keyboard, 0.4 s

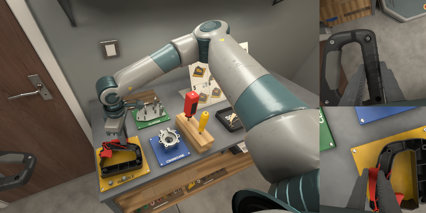R -148 532 348, 0 100 0, -4 0 -100, 18. L -454 433 138, 0 100 0, 26 0 -97, 29. Base. Head -24 44. Camera 596, 0 70 72, 100 0 0

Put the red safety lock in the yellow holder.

R> f2 x18 L> x29
